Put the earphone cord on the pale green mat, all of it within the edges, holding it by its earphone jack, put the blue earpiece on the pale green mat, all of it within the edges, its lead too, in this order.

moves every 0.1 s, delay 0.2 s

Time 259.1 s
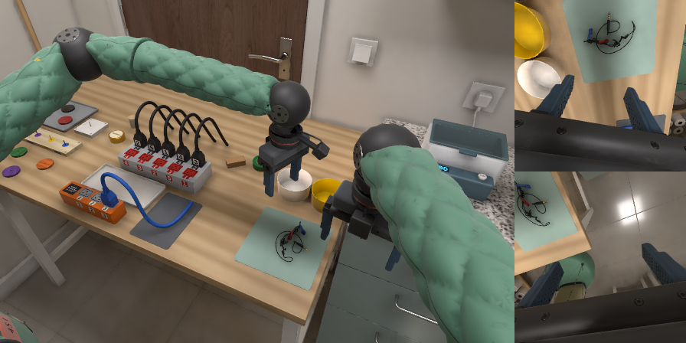C541 R544630344500600500584500446110e538560218 L514641398500600500425500434070e396581443

hold
hold
hold
hold
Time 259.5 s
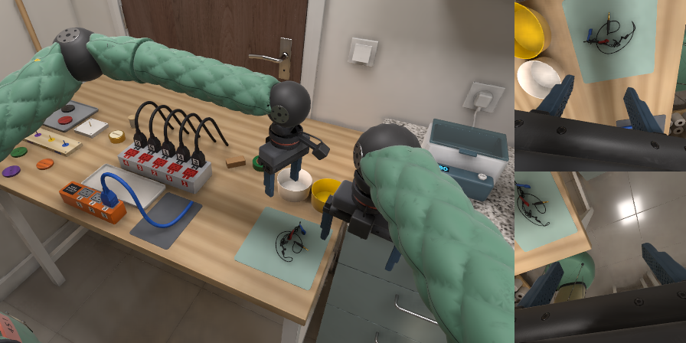C541 R544630344500600500584500446110e538560218 L514641398500600500425500434070e396581443

hold
hold
hold
hold
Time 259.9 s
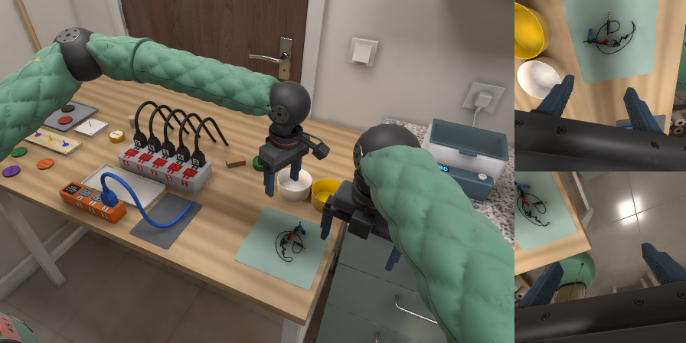C541 R544630344500600500584500446110e538560218 L514641398500600500425500434070e396581443

hold
hold
hold
hold
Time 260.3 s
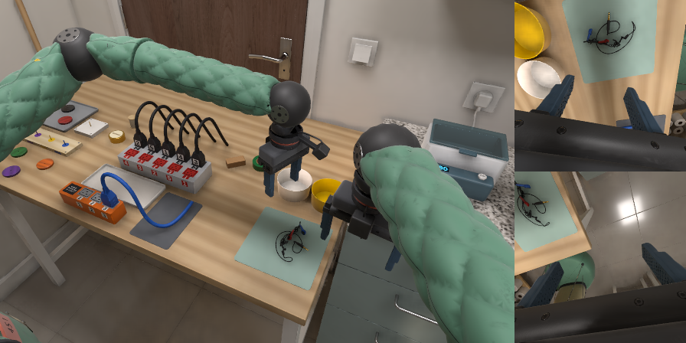C541 R544630344500600500584500446110e538560218 L514641398500600500425500434070e396581443

done
